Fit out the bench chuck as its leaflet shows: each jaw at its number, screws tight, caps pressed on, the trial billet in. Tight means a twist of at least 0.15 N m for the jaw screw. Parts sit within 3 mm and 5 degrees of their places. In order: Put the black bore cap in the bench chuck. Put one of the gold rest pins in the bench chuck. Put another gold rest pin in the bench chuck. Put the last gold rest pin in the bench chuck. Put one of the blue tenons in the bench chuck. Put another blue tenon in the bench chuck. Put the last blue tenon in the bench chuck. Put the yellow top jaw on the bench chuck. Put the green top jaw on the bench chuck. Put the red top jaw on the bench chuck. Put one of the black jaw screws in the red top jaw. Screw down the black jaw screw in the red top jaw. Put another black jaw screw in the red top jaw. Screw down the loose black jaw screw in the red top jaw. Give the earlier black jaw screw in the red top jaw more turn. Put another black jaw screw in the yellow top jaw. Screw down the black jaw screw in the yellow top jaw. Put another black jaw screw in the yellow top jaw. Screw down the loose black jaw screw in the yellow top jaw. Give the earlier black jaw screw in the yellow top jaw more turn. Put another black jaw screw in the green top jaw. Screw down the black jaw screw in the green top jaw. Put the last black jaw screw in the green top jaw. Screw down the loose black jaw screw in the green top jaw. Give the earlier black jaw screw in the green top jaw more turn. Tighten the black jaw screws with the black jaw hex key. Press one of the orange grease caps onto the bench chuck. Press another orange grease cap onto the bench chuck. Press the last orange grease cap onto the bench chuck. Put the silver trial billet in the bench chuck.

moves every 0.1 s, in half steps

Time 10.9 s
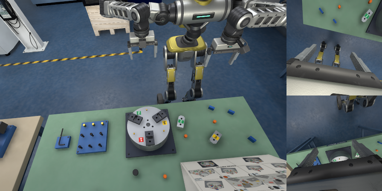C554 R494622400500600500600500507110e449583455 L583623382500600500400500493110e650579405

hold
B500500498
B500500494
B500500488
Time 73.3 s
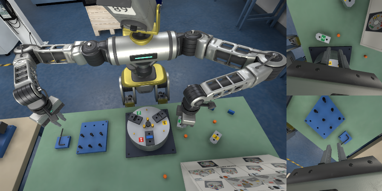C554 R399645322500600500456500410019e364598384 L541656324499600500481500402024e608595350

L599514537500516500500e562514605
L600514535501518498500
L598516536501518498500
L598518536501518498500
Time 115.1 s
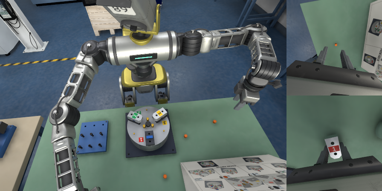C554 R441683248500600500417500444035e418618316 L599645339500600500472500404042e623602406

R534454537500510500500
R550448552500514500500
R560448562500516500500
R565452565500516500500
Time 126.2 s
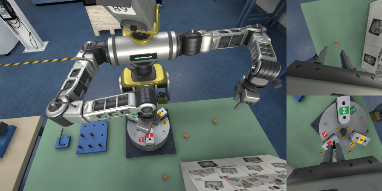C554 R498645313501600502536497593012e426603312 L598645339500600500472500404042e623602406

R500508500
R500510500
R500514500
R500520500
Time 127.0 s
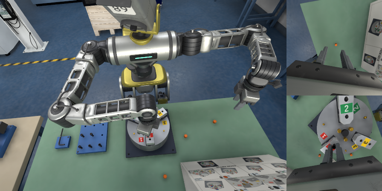C554 R498652313502600502536497593012e426607312 L599645339500600500472500404042e623602406

R500512500
hold
hold
R498502499502544501500
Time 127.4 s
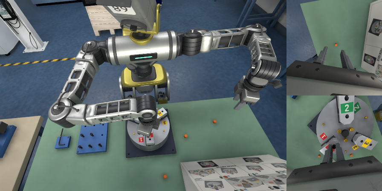C554 R498653313502600502539497592012e426607312 L599645339500600500472500404042e623602406

R498502499501588503500
R498502499501604503500
R498502499501606503500
R500502500503606503500
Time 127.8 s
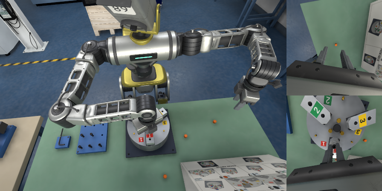C554 R498653313502600502592497539012e426608312 L599645339500600500472500404042e623602406

R500502500503606503500
R500502500501606503500
R500502500501606503500e500498500
R500502500501606503500
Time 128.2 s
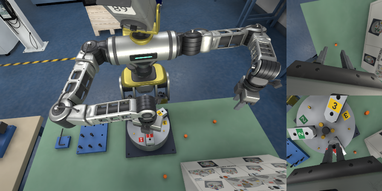C554 R498653313502600503593499463012e426608312 L599645339500600500472500404042e623602406

R500502500501606503500
R500502500501606503500
R500502500503606503500
R500500500503606503500
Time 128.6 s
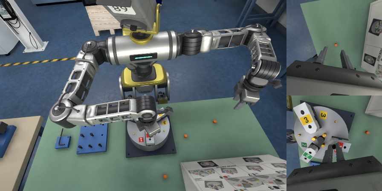C554 R498653313502600503539502408012e426609312 L599645339500600500472500404042e623602406

R500500500501606503500
R500500500501606503500
R500500500501606503500
R500500500501606503500
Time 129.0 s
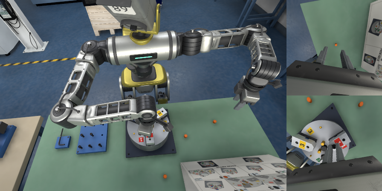C554 R498653313502600502463503407012e426610312 L599645339500600500472500404042e623602406

R500500500501604503500
R500500500501604503500
R500500500503606505500
R500500500503606503500
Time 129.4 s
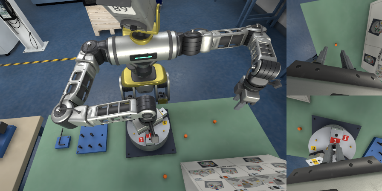C554 R498653313501600503408502461012e426611312 L599645339500600500472500404042e623602406

R500500500501606503500
R500500500501606503500
R500500500501606504500
R500500500501606504500e501492498
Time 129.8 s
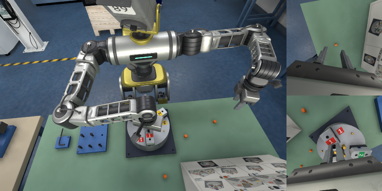C554 R498653313501600502407500537012e426612313 L599645339500600500472500404042e623602406

R498500499501606503500e499476497
R498500499501606503500
R498500499501598503500
R498500499501562503500
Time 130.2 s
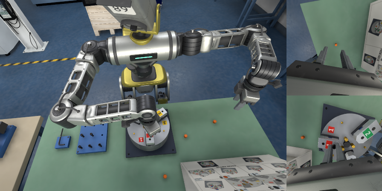C554 R498653313502600502455499589012e426609312 L599645339500600500472500404042e623602406

hold
hold
hold
R498500499500500500510
R498500499500500500508
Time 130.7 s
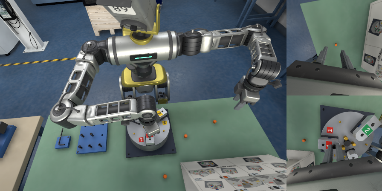C554 R498653313502600502459499591021e426609312 L599645339500600500472500404042e623602406

R500500500
hold
R502500501499492502500
R500502500497476503500
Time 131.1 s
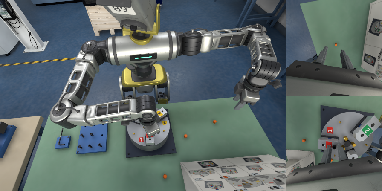C554 R498653313501600502457499590020e426609312 L599645339500600500472500404042e623602406

R500502500495450503500
R500502500497420501500
R500500500500400500500
R500500500500394500500
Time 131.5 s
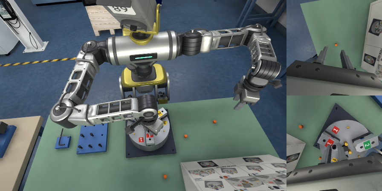C554 R498654313500600500417500556020e427608312 L599645339500600500472500404042e623602406

R500500500500394500500
R500500500500394500500
R500500500500392500500
R500500500500392500500
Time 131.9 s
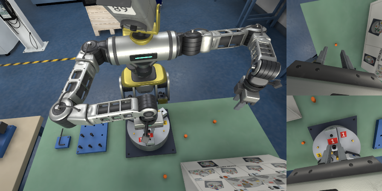C554 R498654313500600500402500480020e427607312 L599645339500600500472500404042e623602406

R500500500500394500500
R500500500502394501500
R500500500502392501500
R500500500500392500500
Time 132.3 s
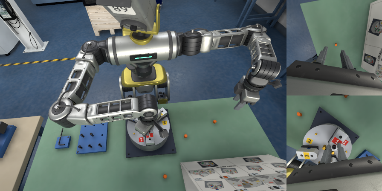C554 R498654313500600500445500416020e427606312 L599645339500600500472500404042e623602406

R500500500500394500500
R500500500500394500500
R500500500501392498500
R500500500500392500500
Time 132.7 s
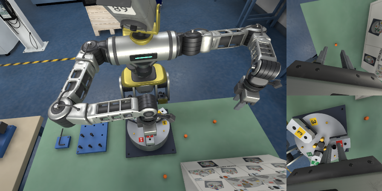C554 R498654313500600500521500402020e426606312 L599645339500600500472500404042e623602406

R500500500500394500500
R500500500502394501500
R500500500502392501500
R500500500500392500500
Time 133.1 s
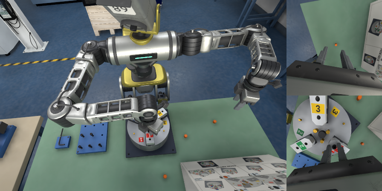C554 R498654313500600500585500447020e426605312 L599645339500600500472500404042e623602406

R500500500500394500500
R500500500500394500500
R500500500500392500500
R500500500500392500500
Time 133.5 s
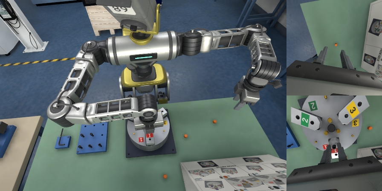C554 R498654313500600500597500523020e426605312 L599645339500600500472500404042e623602406

R500500500500394500500
R500500500500394500500
R500500500500408500500
R500500500500436500500
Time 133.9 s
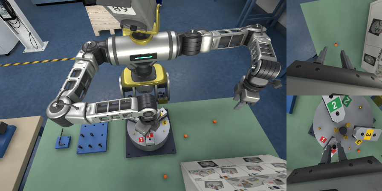C554 R498654313500600500555500583020e426604312 L599645339500600500472500404042e623602406

R500500500500464500500
R500500500500484500500
hold
hold
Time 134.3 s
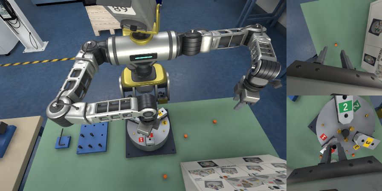C554 R498654313500600500540500592020e426604312 L599645339500600500472500404042e623602406

R500500500500502500480
hold
hold
hold
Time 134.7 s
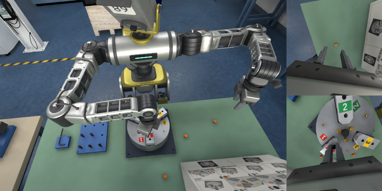C554 R498654313500600500541500591012e426604312 L599645339500600500472500404042e623602406

R500500500499524502500
R500500500500570500500
R500500500500602500500
R500500500500612500500
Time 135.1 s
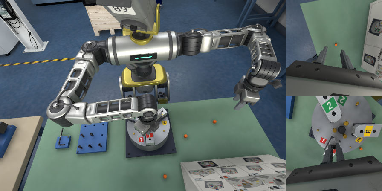C554 R498654313500600500576500565012e426604312 L599645339500600500472500404042e623602406

R500500500500612500500
R500500500500612500500
R500500500500612500500
R500500500500614500500
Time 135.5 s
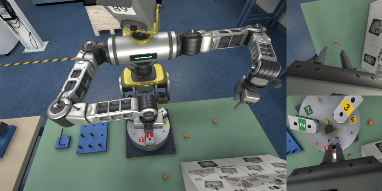C554 R498654313500600500599500488012e426605312 L599645339500600500472500404042e623602406

R500500500500614500500
R500500500500612500500
R500500500500612500500
R500500500500614500500
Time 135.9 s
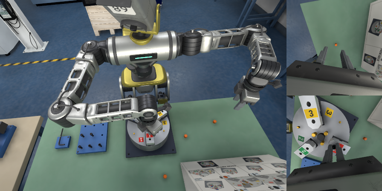C554 R498654313500600501558500418012e426606312 L599645339500600500472500404042e623602406

R500500500500614500500e500496500
R500498500499612502500
R500498500499612502500
R500498500498614499500
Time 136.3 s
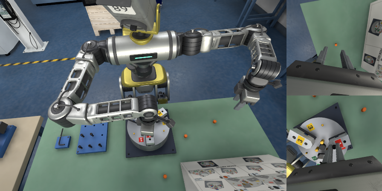C554 R498654313499600501478501403012e427606312 L599645339500600500472500404042e623602406

R500498500498614499500
R500498500500612500500
R500498500500612500500
R500498500500614500500
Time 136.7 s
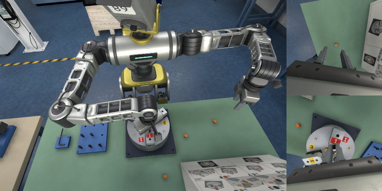C554 R498654313500600500413500451012e426607312 L599645339500600500472500404042e623602406

R500498500500614500500
R500498500499612502500
R500498500499612502500
R500498500500614500500
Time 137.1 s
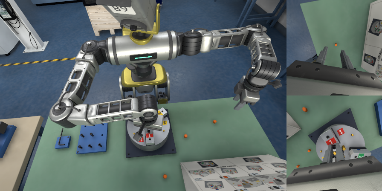C554 R498654313500600500405500532012e427608312 L599645339500600500472500404042e623602406

R500498500498614499500
R500498500498612499500
R500498500500588500500
R500498500500544500500
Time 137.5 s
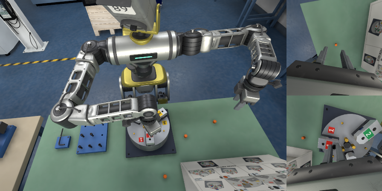C554 R498654313500600500455500589012e427609312 L599645339500600500472500404042e623602406

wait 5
R500496500
hold
hold
R500496500500500500510
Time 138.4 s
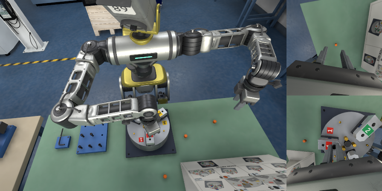C554 R498654313500600500459500591012e427609312 L599645339500600500472500404042e623602406

R500496500500500500508
hold
hold
R500502500500476500500
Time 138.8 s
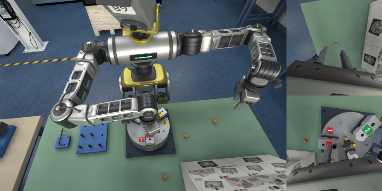C554 R498653313500600500459500591020e427609312 L599645339500600500472500404042e623602406

R500500500500432500500
R500500500500402500500
R500500500500392500500
R500500500500390500500
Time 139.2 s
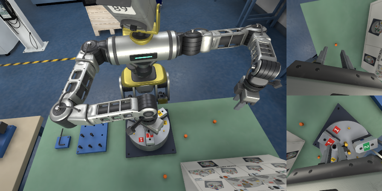C554 R498653313500600500413500550020e427608312 L599645339500600500472500404042e623602406

R500500500500388500500
R500500500500388500500
R500500500500390500500
R500500500500390500500
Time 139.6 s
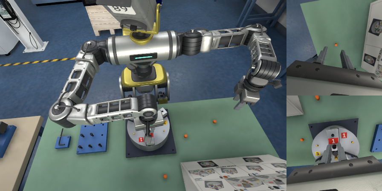C554 R498653313500600500404500471020e426607312 L599645339500600500472500404042e623602406

R500500500502390501500
R500500500502390501500
R500500500500390500500
R500500500500390500500
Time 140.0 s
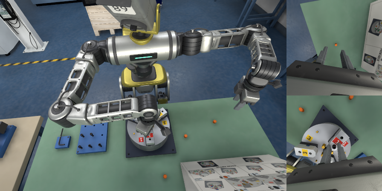C554 R498653313500600500456500410020e427606312 L599645339500600500472500404042e623602406

R500500500500390500500
R500500500500388500500
R500500500500388500500
R500500500500390500500
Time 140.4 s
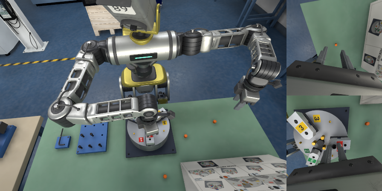C554 R498654313500600500536500407020e427605312 L599645339500600500472500404042e623602406

R500500500500390500500
R500500500500390500500
R500500500502390501500
R500500500502390501500
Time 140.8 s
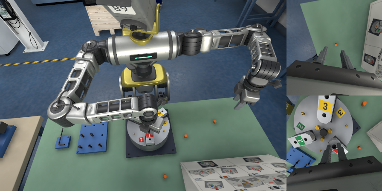C554 R498654313500600500593500462020e426605312 L599645339500600500472500404042e623602406

R500500500500390500500
R500500500500390500500
R500500500500390500500
R500500500502388501500
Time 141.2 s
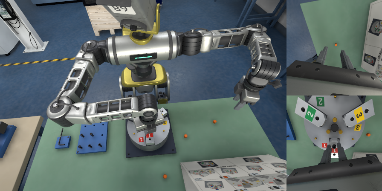C554 R498653313500600500591500541020e426604312 L599645339500600500472500404042e623602406

R500500500502388501500
R500500500500406500500
R500500500500436500500
R500500500500464500500
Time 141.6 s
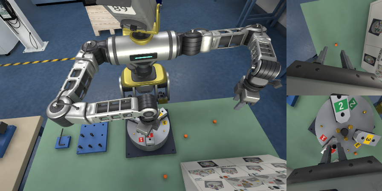C554 R498653313500600500545500589020e426604312 L599645339500600500472500404042e623602406

R500500500500484500500
hold
hold
R500500500500502500480
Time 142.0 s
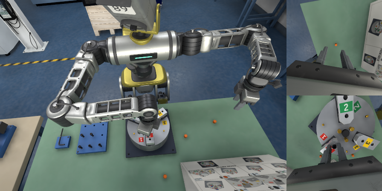C554 R498654313500600500539500592020e426604312 L599645339500600500472500404042e623602406

hold
hold
hold
R500500500500524500500
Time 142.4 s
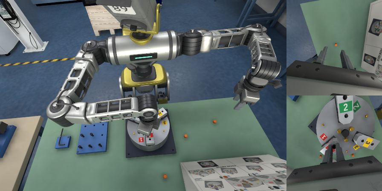C554 R498654313500600500541500591012e426604312 L599645339500600500472500404042e623602406

R500500500500568500500
R500500500500602500500
R500500500500612500500
R500500500500612500500
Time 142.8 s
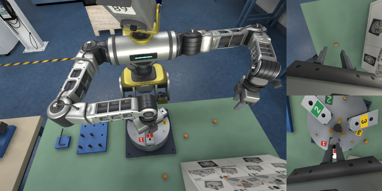C554 R498654313500600500591500541012e426604312 L599645339500600500472500404042e623602406

R500500500500612500500
R500500500500614500500
R500500500500614500500
R500498500499612502500
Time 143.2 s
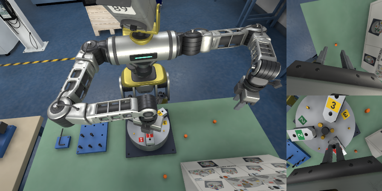C554 R498654313500600501591500459012e426605312 L599645339500600500472500404042e623602406

R500498500499612502500
R500498500498614499500
R500498500498614499500
R500498500500612500500
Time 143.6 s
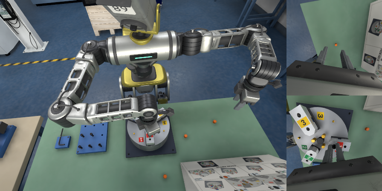C554 R498654313500600500531500405012e426606312 L599645339500600500472500404042e623602406

R500498500500612500500
R500498500500614500500
R500498500500614500500e498492499
R500498500498612499500
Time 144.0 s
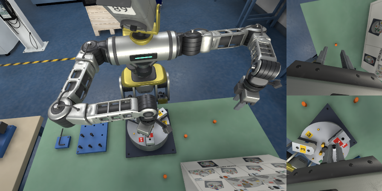C554 R498654313500600500450500413012e426606312 L599645339500600500472500404042e623602406

R500498500497612501500
R500498500500614500500
R500498500500614500500
R500498500500612500500
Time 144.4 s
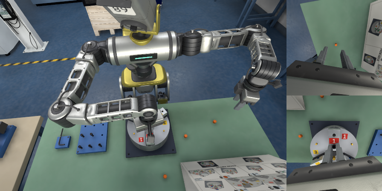C554 R498654313500600500402500479012e426606312 L599645339500600500472500404042e623602406

R500498500500612500500
R500498500500614500500
R500498500500614500500
R500498500500612500500
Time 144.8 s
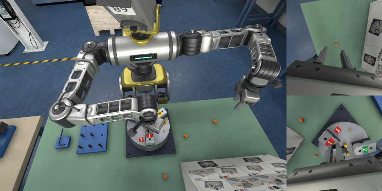C554 R498654313500600500419500559012e426607312 L599645339500600500472500404042e623602406

R500498500500612500500
R500498500499588502500
R500498500499544502500
R500498500500512500500
